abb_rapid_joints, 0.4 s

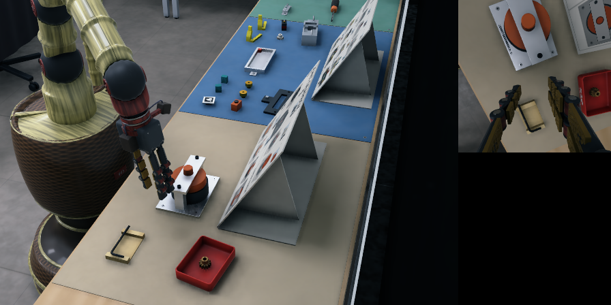R joints 30 18 21 73 7 64 63, 617 -304 118, 11 6 -99, 99 -11 10, 48. Torso joints 22. Base. Camera 1268 -1045 933, -41 68 -60, 86 51 -2
MoveAbsJ [30.1,17.6,21.0,73.3,6.8,64.5,63.1], vmax, fine, tool0;
g_MoveTo 47.8;
Set_torso [21.6];
Set_base [0.0,0.0,0.0];

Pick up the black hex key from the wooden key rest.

MoveAbsJ [33.9,16.4,23.0,74.2,9.6,61.0,8.8], vmax, fine, tool0;
Set_base [0.1,0.0,0.0];
